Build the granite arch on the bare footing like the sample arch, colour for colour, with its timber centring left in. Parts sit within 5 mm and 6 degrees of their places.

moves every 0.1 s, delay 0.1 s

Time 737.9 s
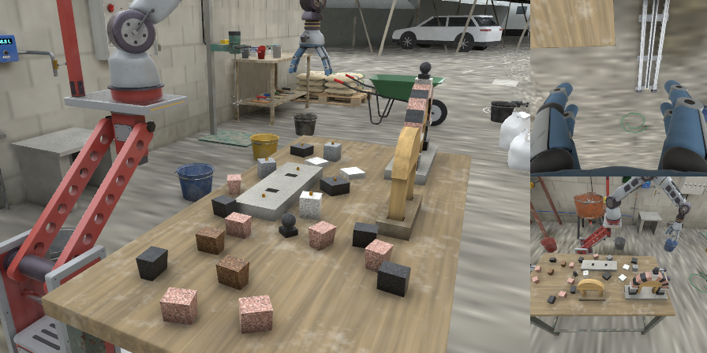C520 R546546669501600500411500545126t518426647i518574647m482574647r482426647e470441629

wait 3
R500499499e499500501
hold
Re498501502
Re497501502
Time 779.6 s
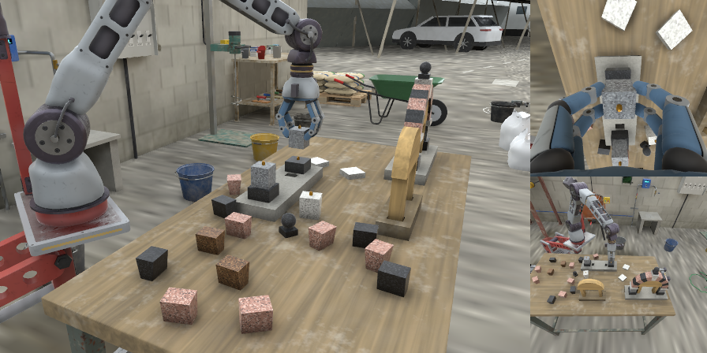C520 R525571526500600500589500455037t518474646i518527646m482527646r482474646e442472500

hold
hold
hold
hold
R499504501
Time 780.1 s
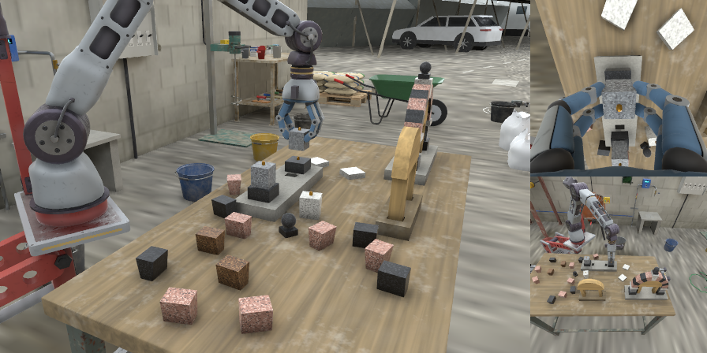C520 R525572526500600500589500455037t518474646i518527646m482527646r482474646e442472500

R499509501501499499500
R499512501
R499511501
R499511501
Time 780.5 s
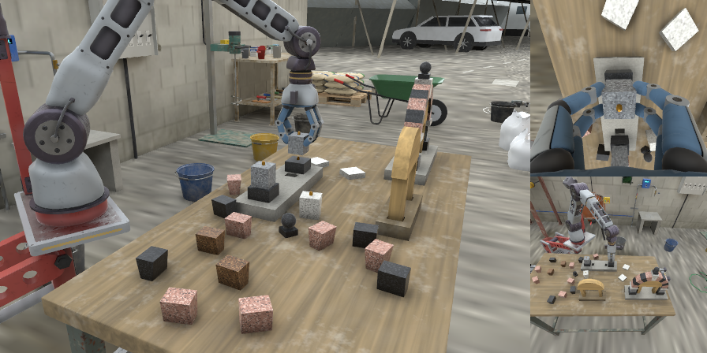C520 R525576526501600501590500456037t518474646i518527646m482527646r482474646e443472500

R499510500
R500507500
R501505500
R500504500
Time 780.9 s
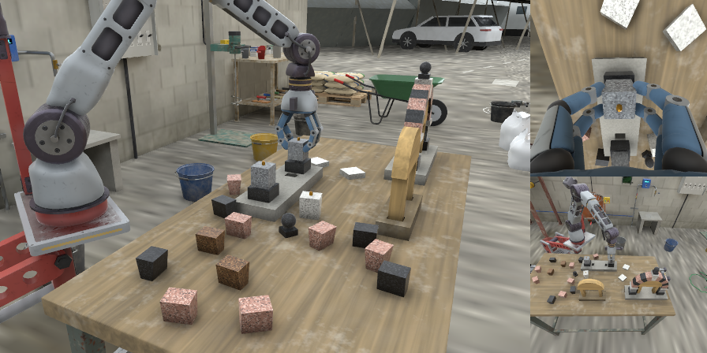C520 R525580527501600501590499456037t518474646i518527646m482527646r482474646e444473501

R500503500
hold
hold
Rt500509497i500476492m500477492r500521493
Rt500479500i500514501m500514501r500486501
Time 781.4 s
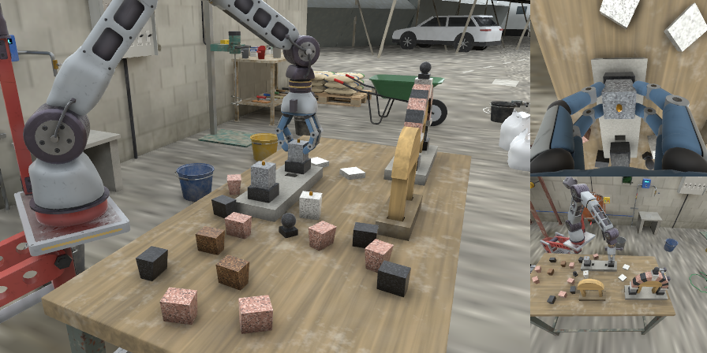C520 R525581527501600501590499456037t518474646i518527646m482527646r482474646e445474501

Rt500476500i500516501m500516501r500485501
Rt500474499i500517501m500517501r500484501
R500501500t500493499i500514499m500514499r500486499
Rt500505500i500503499m500503499r500495499
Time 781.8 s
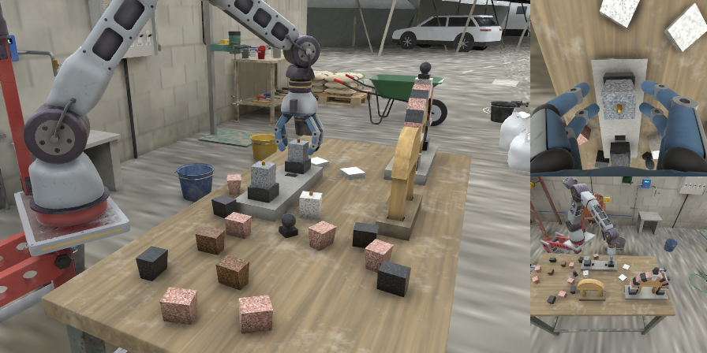C520 R525581527501600501590499456077t518449645i518542647m482542647r482459647e445474501

Rt500510502i500498500m500498500r500501500
Rt500507501i500496500
hold
hold
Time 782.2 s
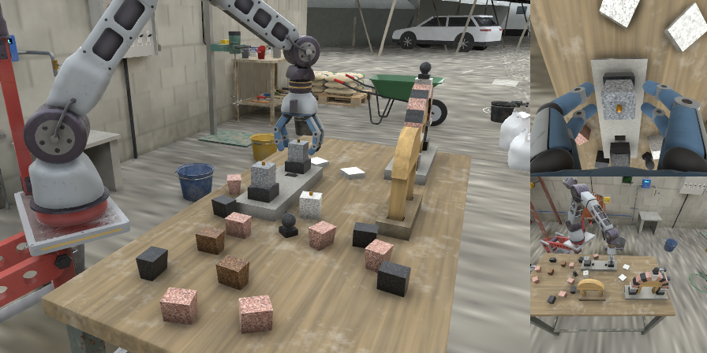C520 R525581527501600501590500456067t518459646i518542647m482542647r482458647e445474501

Ri500499500m500499500
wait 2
R500497500t500496500i500503500m500504500r500496500
R500492500i500504500
R500484500
R500479502i500502500
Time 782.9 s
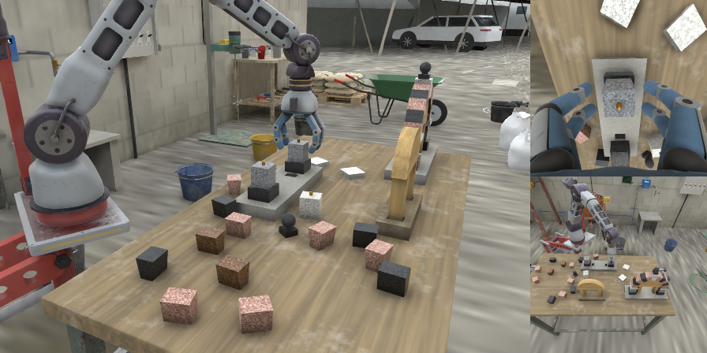C520 R525579527501600501590500456072t518456646i518544647m482544647r482456647e444473501

R504481508
R509488517500502500500
R519495532500509500500
R525500545500516500500
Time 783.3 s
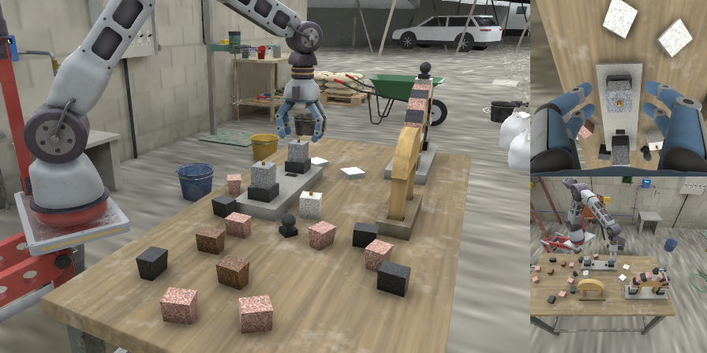C520 R527572531501600501589499454074t518455646i518545647m482545647r482455647e443473502

R527509549500521501500
R525517545500522500500
R521527538500522500500
R517534532500520500500
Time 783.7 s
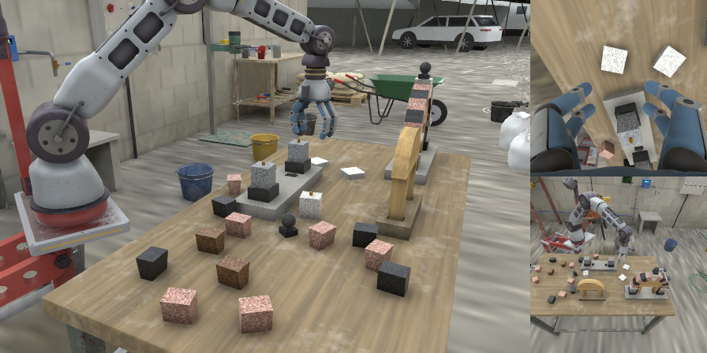C520 R538577550500600500572500431074t518455646i518545647m482545647r482455647e453484512

R512533521500514500500
R507527513500508500500
R503518505
R501512502
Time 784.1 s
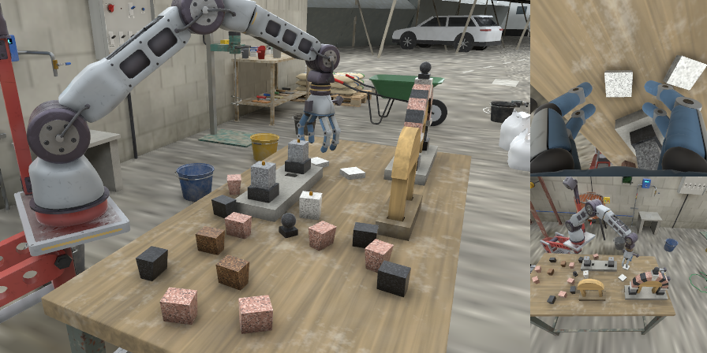C520 R542589558500600500559500419074t518455646i518545647m482545647r482455647e461495519

R500505500
hold
hold
R500505500501501499500
R500512500
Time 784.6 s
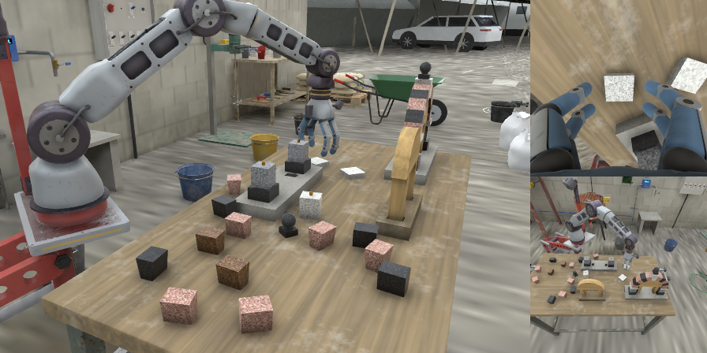C520 R542591558500600500559500419074t518455646i518545647m482545647r482455647e462497519

R499516500
R499517500
R500516500
R500515500
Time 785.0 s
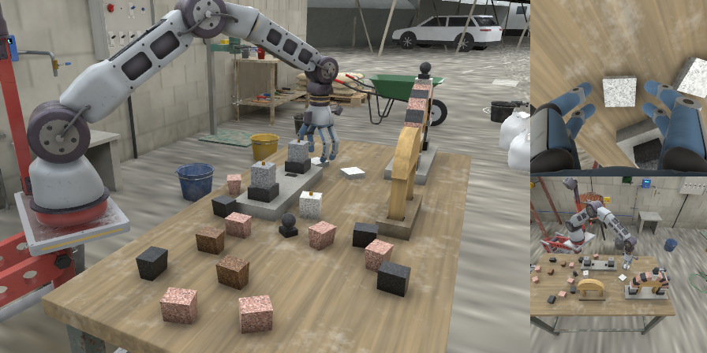C520 R542596558501600501558500419074t518455646i518545647m482545647r482455647e462498520

R500511499
R500507500
hold
hold
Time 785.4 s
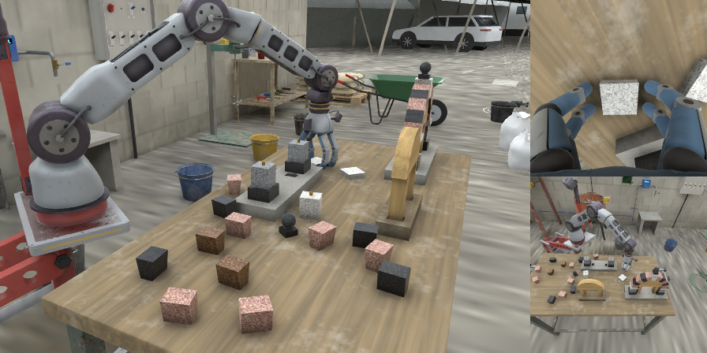C520 R542601558501600501558500419074t518455646i518545647m482545647r482455647e464500520

hold
Rt500502500i500498500m500498500r500502500
Rt500506500i500495500m500495500r500505500
Rt500509500i500491500m500492500r500509500
Rt500511500i500489500m500489500r500511500
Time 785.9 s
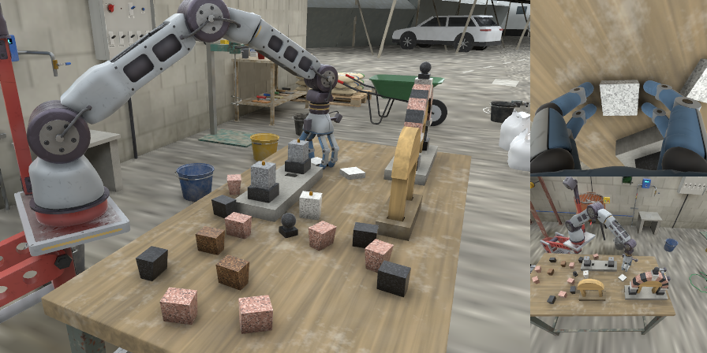C520 R542601558501600501558500419068t518459646i518542647m482542647r482458647e464500520

Rt500511500i500488500m500488500r500512500
Rt500503500i500497500m500496500r500503500
Rt500507499i500488498m500489498r500511498
Rt500519494i500471491m500472491r500528491
Rt500531488i500456481m500457481r500543481
